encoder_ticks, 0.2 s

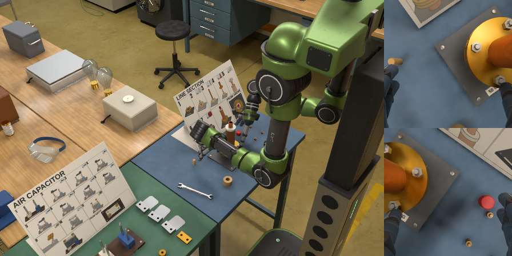R joints -6 -6 98 43 -101 54, 421 -89 953, 22 20 -95, 65 -76 -1, 126, tips 0 -73 147, 12 74 146, -12 74 147. L joints -4 -6 98 43 -102 52, 422 97 953, 23 -21 -95, -65 -76 1, 126, tips 0 79 143, 12 -74 147, -12 -74 146. Torso joints 830. Base. Camera -354 1052 2200, 52 -54 -66, -74 -67 -4
1980,1976,3158,2532,897,2661,126,0,-73,147,12,74,146,-12,74,147,2004,1974,3158,2535,886,2642,126,0,79,143,12,-74,147,-12,-74,146,830,0,0,2048

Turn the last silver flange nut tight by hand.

1963,1984,3149,2534,918,2677,126,0,-76,145,12,74,146,-12,74,146,2019,1981,3151,2528,879,2630,126,0,70,147,12,-73,146,-12,-74,146,830,0,0,2048
